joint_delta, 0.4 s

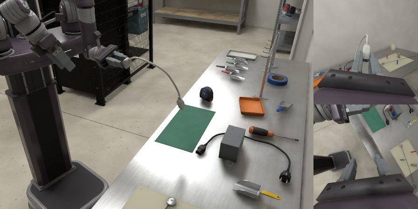R joints 4 15 0 125 49 38 52, 429 -108 1220, 23 45 -86, 97 -12 20, 56. L joints -19 4 80 93 14 -91 157, 492 95 1187, 99 -9 7, -6 -92 -38, 21. Torso joints 875. Base. Camera 1249 -578 1600, -56 65 -51, 75 66 0

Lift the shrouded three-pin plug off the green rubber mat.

R513492490488519487547500 L549633526325265367338479
